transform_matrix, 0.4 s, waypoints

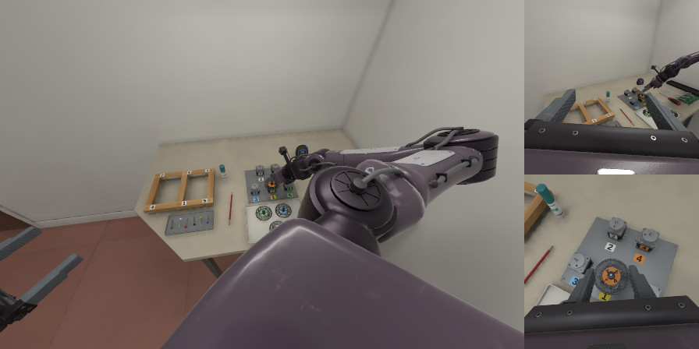R 330 -541 118, 59 -21 -78, -35 -94 -1, 52. L 489 47 383, 16 -98 -8, -99 -16 -6, 110. Camera 96 -68 715, 36 -56 -74, -84 -54 0
right matrix: 0.726 -0.346 0.594 0.330 -0.271 -0.938 -0.214 -0.541 0.632 -0.005 -0.775 0.118; gripper: 0.052
left matrix: -0.045 -0.985 0.164 0.489 -0.091 -0.160 -0.983 0.047 0.995 -0.059 -0.083 0.383; gripper: 0.110

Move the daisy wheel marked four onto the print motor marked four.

right matrix: 0.731 -0.343 0.590 0.330 -0.269 -0.939 -0.213 -0.541 0.627 -0.003 -0.779 0.111
left matrix: -0.046 -0.985 0.164 0.488 -0.090 -0.160 -0.983 0.047 0.995 -0.060 -0.081 0.383
